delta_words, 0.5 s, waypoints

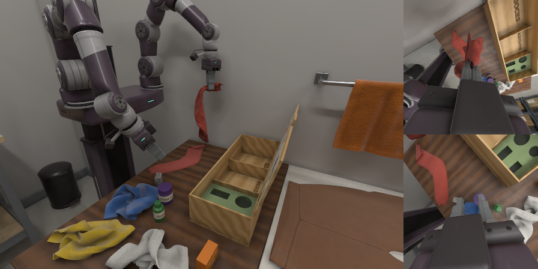R -151 325 576, 42 84 33, 51 8 -85, 35. L 40 160 900, 1 100 0, 41 -1 -91, 5. Base. Camera 532, 0 41 91, 100 1 0

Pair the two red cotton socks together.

R left 18 down 7 near 16 tipnear 5 cw 19 tipleft 10 L right 14 down 32 away 29 ccw 33 close 5 B500500500
